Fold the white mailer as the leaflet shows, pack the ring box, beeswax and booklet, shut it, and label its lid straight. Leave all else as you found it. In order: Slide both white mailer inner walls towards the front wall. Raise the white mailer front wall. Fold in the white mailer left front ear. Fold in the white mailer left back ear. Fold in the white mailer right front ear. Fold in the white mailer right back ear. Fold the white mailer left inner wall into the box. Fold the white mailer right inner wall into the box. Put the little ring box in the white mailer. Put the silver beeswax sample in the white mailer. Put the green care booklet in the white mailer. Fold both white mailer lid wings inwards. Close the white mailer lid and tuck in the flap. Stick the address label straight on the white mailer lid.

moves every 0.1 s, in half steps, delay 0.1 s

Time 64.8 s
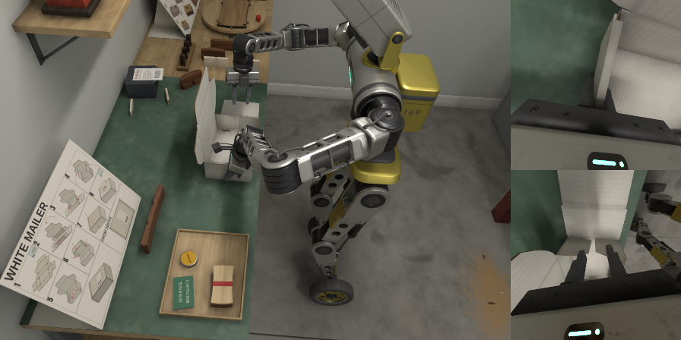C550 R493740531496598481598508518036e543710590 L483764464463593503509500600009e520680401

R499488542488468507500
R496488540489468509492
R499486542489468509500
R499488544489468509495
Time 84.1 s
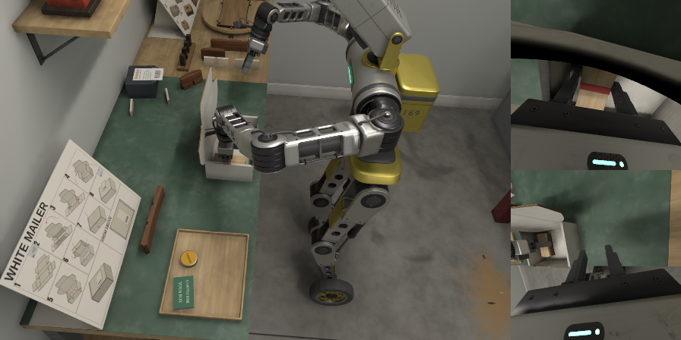C550 R496725557465589471498531595034e571696615 L484760478500600500508500600060e513681418

L500422500
L500418500
L502424494
L508450459500494500500
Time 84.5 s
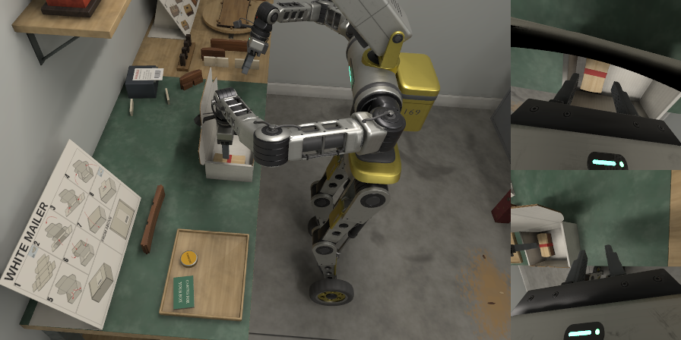C550 R496725557465589470498531595034e571696615 L484743478500600500508500600060e514672415

L515478421500486500503e530482426
L520494399500482500500e539486415
L522496398500482500500
L522496400500482500500
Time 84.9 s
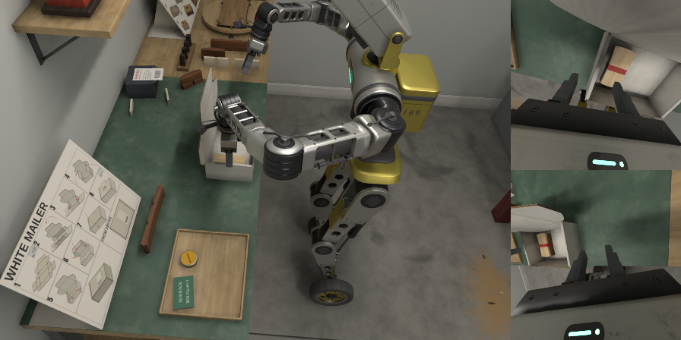C550 R496725557465589471498531595034e571696615 L487738461499600500498500600063e520667402

L516498401498482498500
L494504404498480498500
L470510410500476500500e534502462
L456516410500472500500
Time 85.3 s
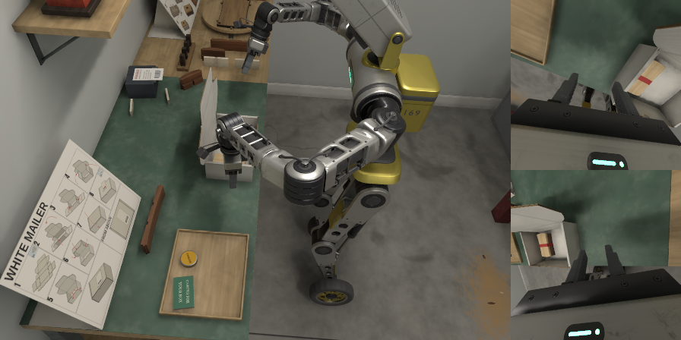C550 R496725557465589470497531595034e571696615 L488739441500600500483500599063e531668386

L452516411500470500500
L452518411498470500500
L452516411498472500500
L452516411500472500500
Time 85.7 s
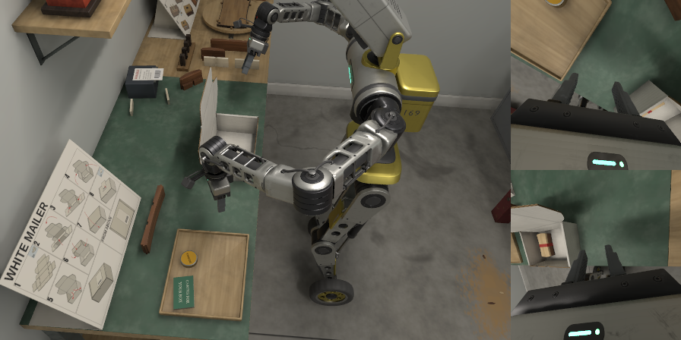C550 R496725557465589471498531595034e571696615 L478742421500600500462500593063e535670381

L454518411500472500500
L455524413500474500500e492512506
L455528417498476502500e483514513
L457532420498478502500e481518517
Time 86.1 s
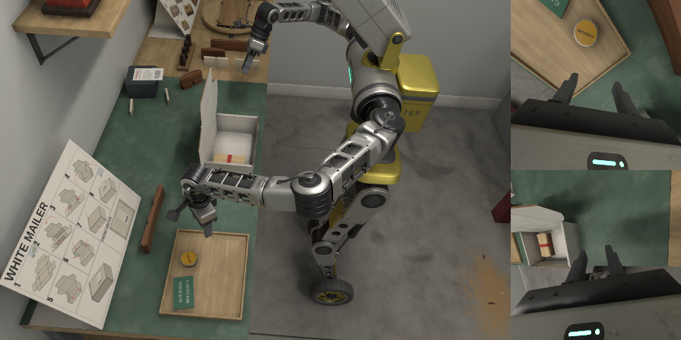C550 R496725557465589471498531595034e571696615 L468747402501600501444500583063e535673381

L461532426500482502500
L475522451500488500500
L489510481
L496502496
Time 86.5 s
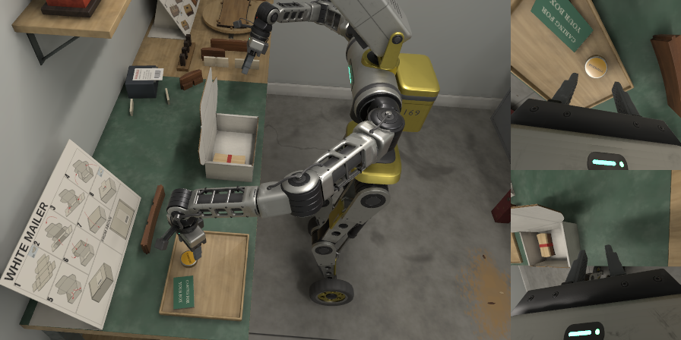C550 R496725557465589471498531595034e571696615 L461752390501600501435500576063e531678385

hold
hold
hold
L498534496
L494564492
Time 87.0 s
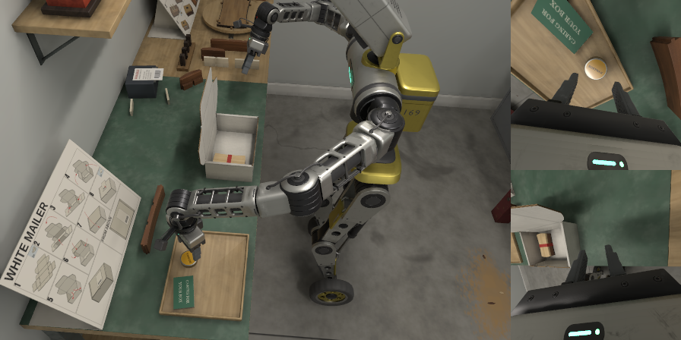C550 R496725557465589471498531595034e571696615 L461752389500600500435500576063e530678386

L496564494
L498540498
L500518500
hold
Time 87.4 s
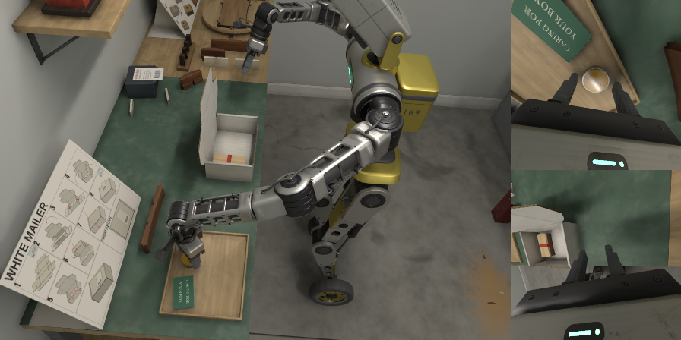C550 R496725557465589471498531595034e571696615 L460764388500600500435500576063e528685389

hold
L500500500500500500496
hold
L500500500500500500496
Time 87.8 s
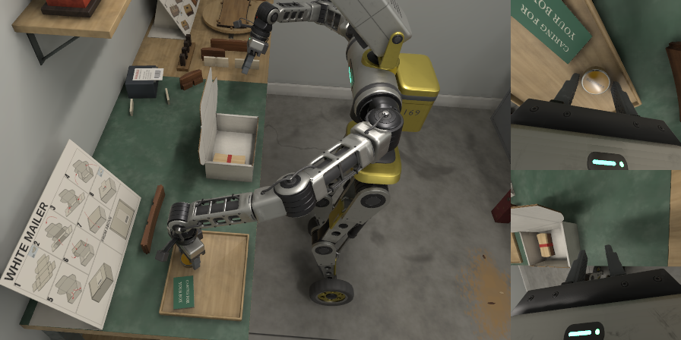C550 R496725557465589471498531595034e571696615 L460765388500600500435500576059e528685389

hold
L500500500500500500496
hold
L500500500500500500496
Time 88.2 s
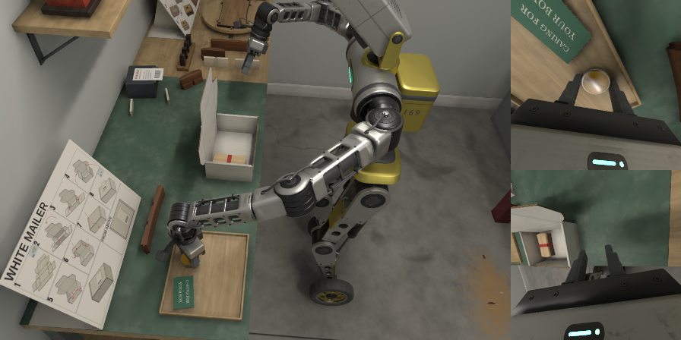C550 R496725557465589471498531595034e571696615 L460765388500600500435500576051e528685389

hold
L500500500500500500496
hold
L500496500
L500478500
L500458500
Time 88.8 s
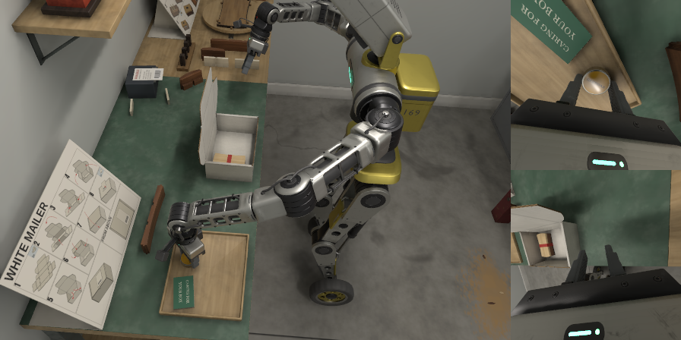C550 R496725557465589471498531595034e571696615 L460764388500600500435500576048e528685389

L500450500
L500452500e504470492
L500470500
L500488500
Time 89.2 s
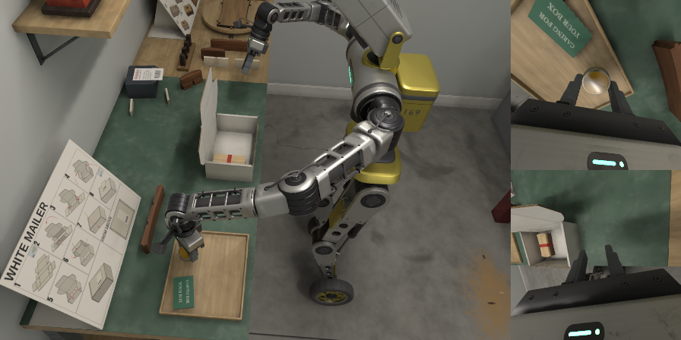C550 R496725557465589471498531595034e571696615 L460754388500600500435500576048e529680387

L502498500
hold
L500500500
hold
L502496506
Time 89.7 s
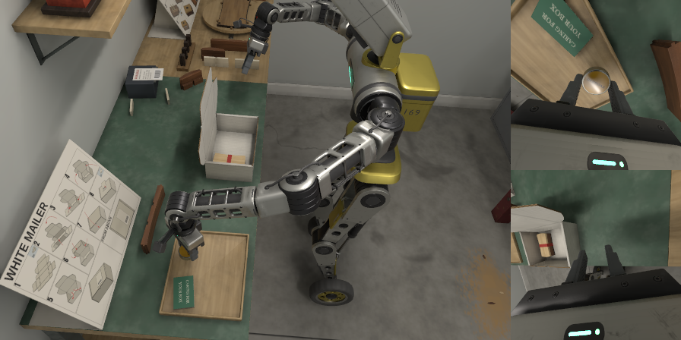C550 R496725557465589471498531595034e571696615 L460753388500600500435500576048e530679387

L520476533
L538456564
L547448581
L547454585
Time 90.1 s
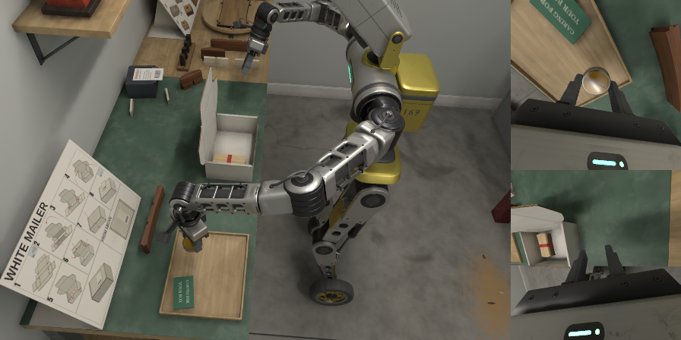C550 R496725557465589471498531595034e571696615 L464749395500600500435500576048e533675383

L550468589e515474489
L554482593
L556488595
L554488595
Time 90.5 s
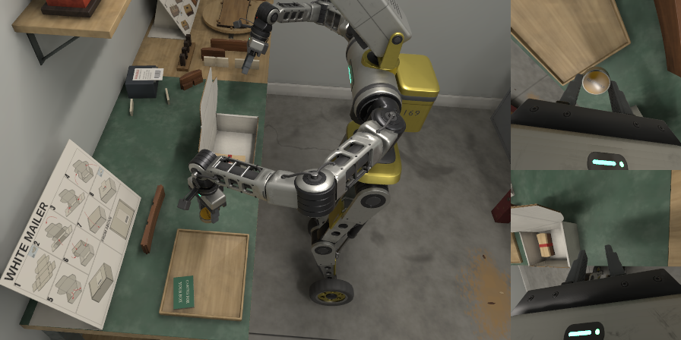C550 R496725557465589471498531595034e571696615 L475741414500600500435500576048e537670380

L554490595
L552490595e479486521
L542492600e468486534
L530496602e457490549
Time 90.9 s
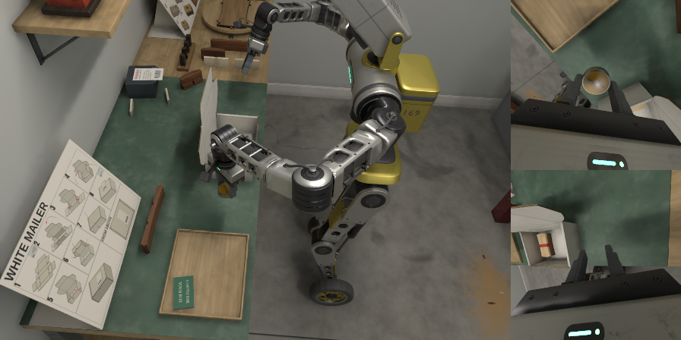C550 R496725557465589471498531595034e571696615 L487739435500600500435500576048e534668383

L518500605e450492563
L511502608
L507502610
L507502610
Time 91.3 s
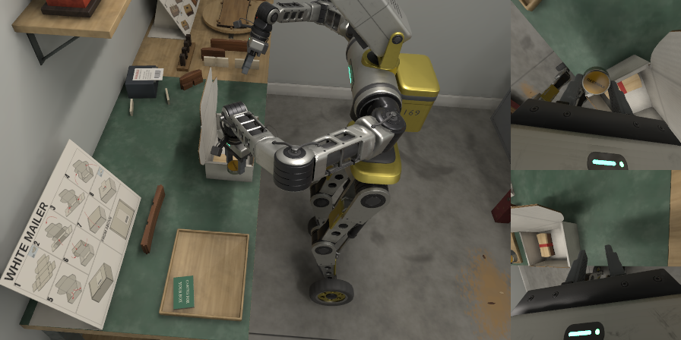C550 R496725557465589471498531595034e571696615 L491739454500600500435500576048e524666395

L509502608
L509504608e466504592
L508514602e472506594
L506528592
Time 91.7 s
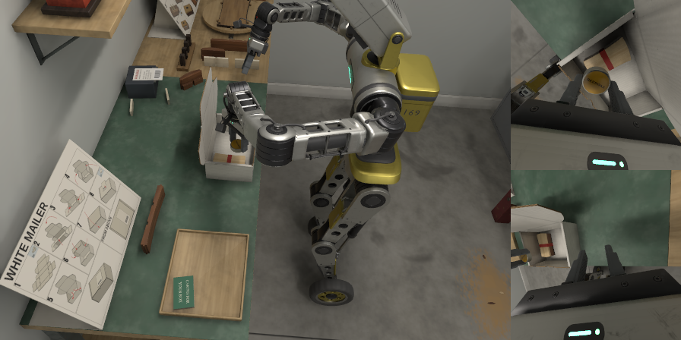C550 R496725557465589471498531595034e571696615 L493739478500600500435501576048e515667414

L504556560
L502578526
L500590506
L500586500e499546514
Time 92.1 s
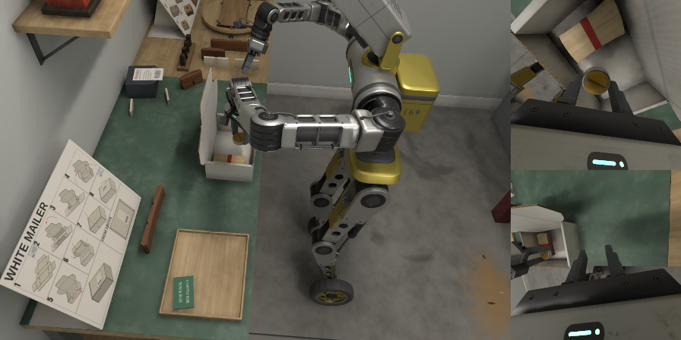C550 R496725557465589471498531595034e571696615 L494750494500600500435500576048e512674428

L500564500e501530510
L500540498500500502510
L500520498500500500508
L500506500500500500500
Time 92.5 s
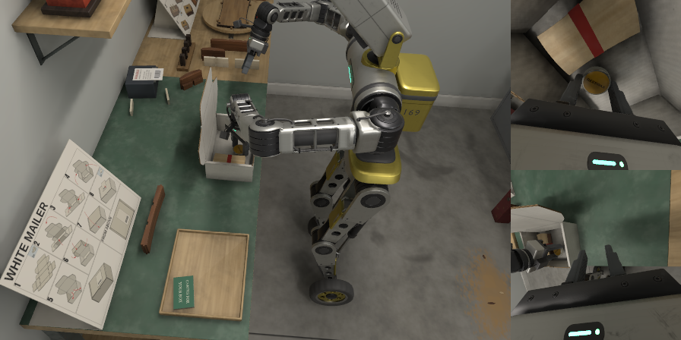C550 R496725557465589470498531595034e571696615 L494765494500600500435500576048e512681430

hold
hold
hold
L500474500
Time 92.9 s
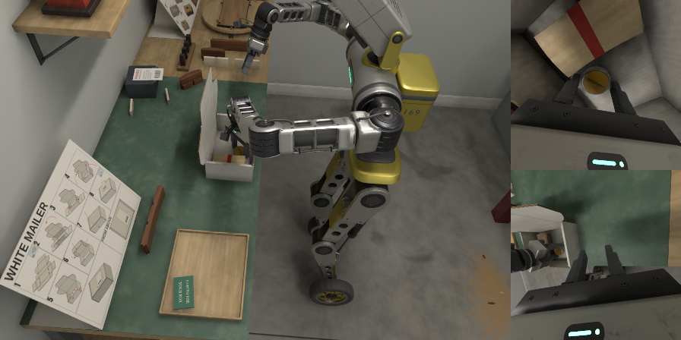C550 R496725557465589471498531595034e571696615 L494765494500600500435500576056e512682430

L500446500
L500428498
L500424498e501456488
L500418500e502452494
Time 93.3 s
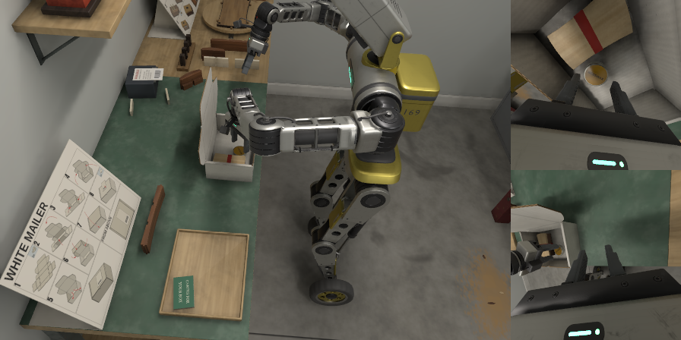C550 R496725557465589471498531595034e571696615 L494758494500600500435500576056e512677428

L500422494500500500510e505454484
L497448456500504500500
L493478416498506500512
L490494396498508500500
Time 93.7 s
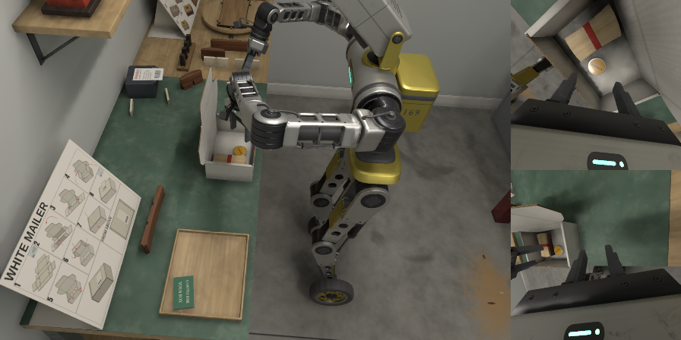C550 R496725558465589470498531595034e571696615 L494741491499600500436499577066e513668423

L492496394500510500510
L492494396500510502500e537488414
L492492396498508502510
L492492396498508500500
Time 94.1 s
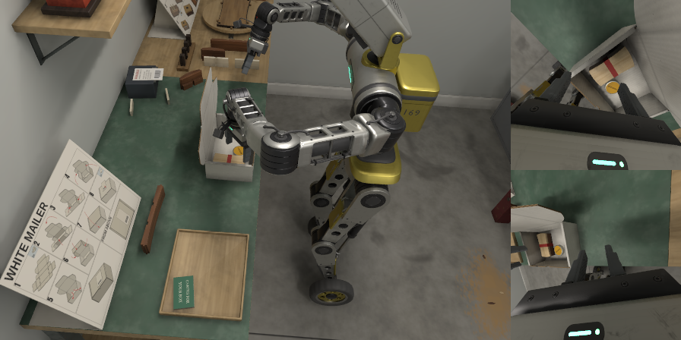C550 R496725557465589470497531595034e571696615 L492739468498600500441499581086e519666403

L492496394498508500504
L486500397498510502500
L478504399498512502500
L472510400498514502500e541508455
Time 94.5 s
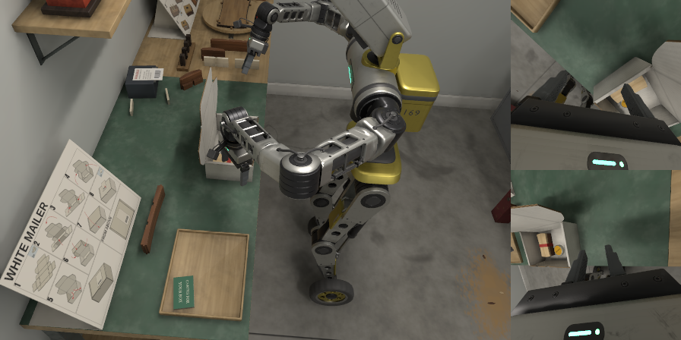C550 R496725557465589470497531595034e571696615 L490738446497600499447499585100e530667387

L468514400498516502500e540504462
L466514402498516504500
L466514402498516504500
L466514402498516502500
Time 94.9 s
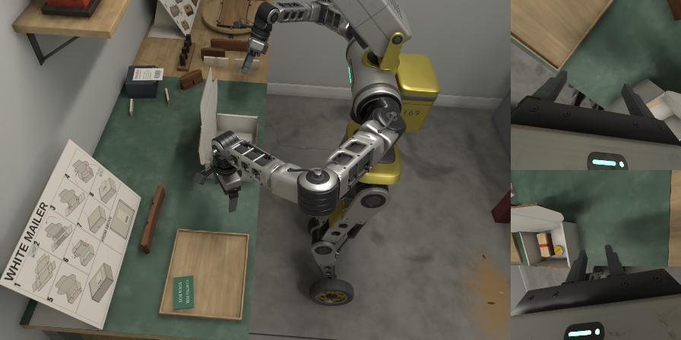C550 R496725557465589471498531595034e571696615 L483741424495600499457499590100e538669378

L466514402498516502500
L466516402496516504500
L466514402496518504500e508506494
L468514402498518502500e502504498
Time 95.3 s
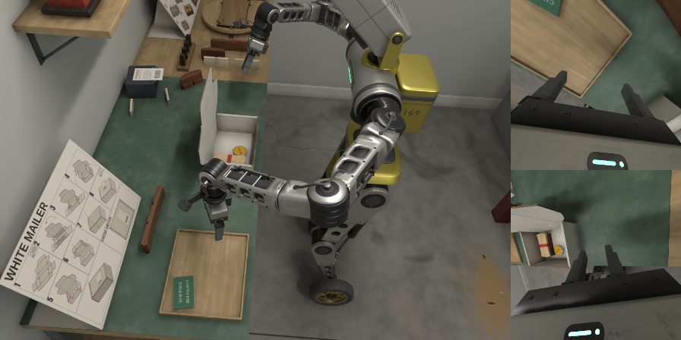C550 R496725557465589471498531595034e571696615 L476744403493600499468499595100e543672374

L466514404498516504500
L468524404498514502500
L468530406498512502500
L468532410498512502500
